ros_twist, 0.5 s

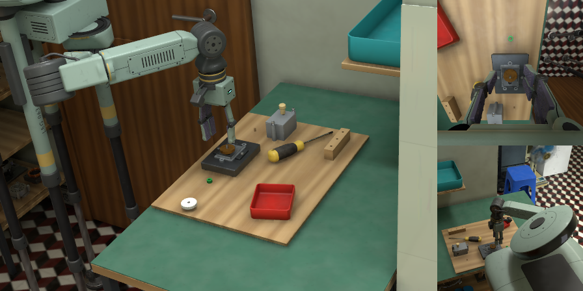R 627 -35 114, 0 0 -100, -100 2 0, 52. Base. Camera 1503 -1284 1008, -49 70 -52, 85 52 -11

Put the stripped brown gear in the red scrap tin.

twist: {linear: {x: 0.001, y: 0.031, z: 0.001}, angular: {x: 0.00, y: 0.00, z: 0.00}}
gripper: {position: 0.052}
cmd_vel: {linear: {x: 0.000, y: 0.000}, angular: {z: 0.000}}
